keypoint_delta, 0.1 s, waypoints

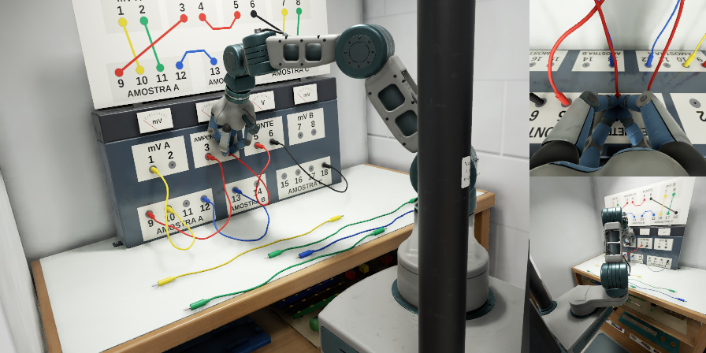R -123 236 1121, -28 84 47, -91 -38 13, 2, tips 0 -12 158, 13 0 158, 0 8 155, -9 0 156. Base. Camera 441, -3 28 96, 99 10 0

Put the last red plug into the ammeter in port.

R500499502497500498505504497t500498498i500500496m500505500r496500500 B500500500
